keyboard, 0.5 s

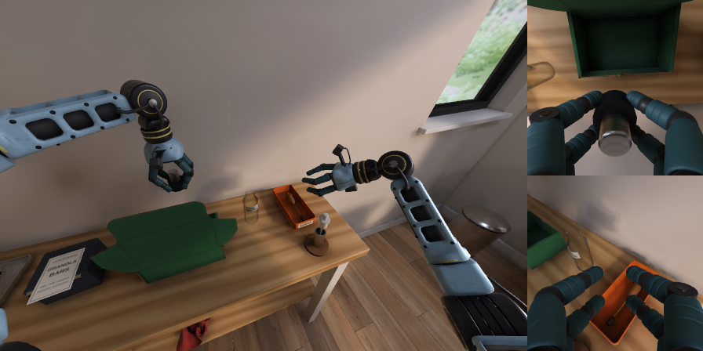R 151 354 435, -73 54 42, 50 1 87, 23, tips 18 -20 131, 19 20 131, -19 20 131, -19 -20 131. L -243 314 381, 1 100 0, -96 1 -26, 23, tips 19 19 130, 19 -20 130, -19 -16 130, -19 15 130. Base. Camera 537, 0 61 80, 100 0 0

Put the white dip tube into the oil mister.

R> d32 s84 i2 q19 j10 L> x15
